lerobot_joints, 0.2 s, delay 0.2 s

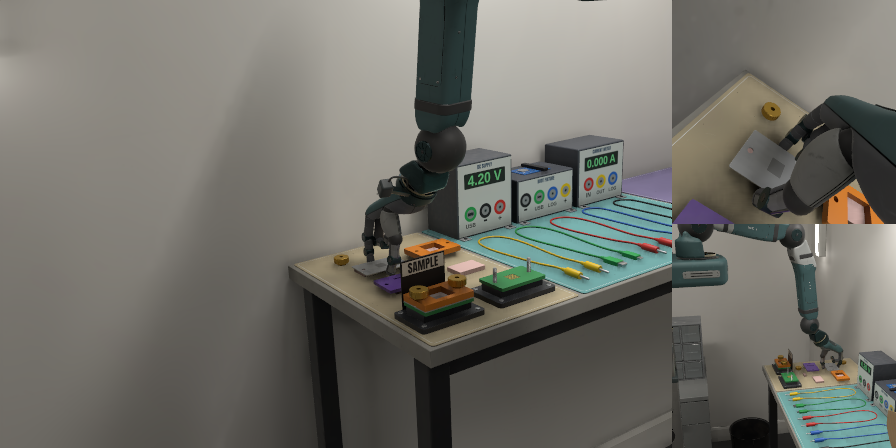R joints -6 90 83 -31 17, 596 77 14, 2 17 -98, 99 -13 0, 33, tips 15 12 124, 15 77 125, 6 44 74. Torso joints 900. Camera -325 759 430, 80 -52 -29, -56 -82 -8
{"j1.pos": -5.6, "j2.pos": 89.9, "j3.pos": 83.1, "j4.pos": -31.0, "j5.pos": 16.5, "grip.pos": 35, "thumb_x.pos": 15.2, "thumb_y.pos": 11.7, "thumb_z.pos": 124.2, "index_x.pos": 15.4, "index_y.pos": 76.6, "index_z.pos": 125.1, "middle_x.pos": 6.2, "middle_y.pos": 43.5, "middle_z.pos": 74.0, "t1.pos": 900.0}

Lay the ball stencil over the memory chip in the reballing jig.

{"j1.pos": -5.9, "j2.pos": 89.9, "j3.pos": 82.6, "j4.pos": -30.2, "j5.pos": 11.8, "grip.pos": 33, "thumb_x.pos": 15.2, "thumb_y.pos": 13.6, "thumb_z.pos": 124.2, "index_x.pos": 15.5, "index_y.pos": 76.3, "index_z.pos": 125.1, "middle_x.pos": 6.2, "middle_y.pos": 43.5, "middle_z.pos": 72.6, "t1.pos": 899.9}
